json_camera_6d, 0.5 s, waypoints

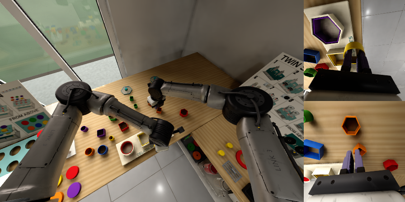R 27 29 643, 0 54 84, 82 -48 31, 8. L 35 207 504, 0 54 84, 17 83 -53, 16. Base. Camera 627, 0 -54 -84
{"right": {"position": [0.027, 0.029, 0.643], "rotation": [-0.572, -0.692, 0.440, 0.820, -0.482, 0.308], "gripper": 0.008}, "left": {"position": [0.035, 0.207, 0.504], "rotation": [0.985, -0.147, 0.094, 0.174, 0.827, -0.534], "gripper": 0.016}, "base": [0.000, 0.000, 0.000]}

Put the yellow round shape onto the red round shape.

{"right": {"position": [0.027, 0.029, 0.643], "rotation": [-0.572, -0.692, 0.440, 0.820, -0.482, 0.309], "gripper": 0.009}, "left": {"position": [0.035, 0.207, 0.504], "rotation": [0.985, -0.146, 0.094, 0.174, 0.827, -0.534], "gripper": 0.019}, "base": [0.000, 0.000, 0.063]}
